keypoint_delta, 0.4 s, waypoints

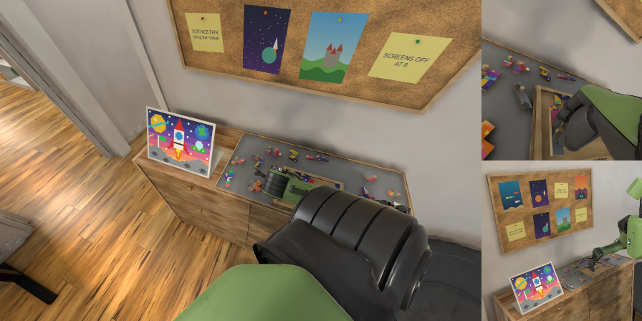R 177 631 349, 3 100 5, 76 -5 65, 5, tips 15 37 124, 24 57 125, 6 57 125, -10 41 62. Base. Head -40 52. Camera 706, 0 79 62, 100 0 0

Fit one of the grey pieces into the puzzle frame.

R502526503500500493492502488t500503499i500499500m500499499r500500500 B500500500
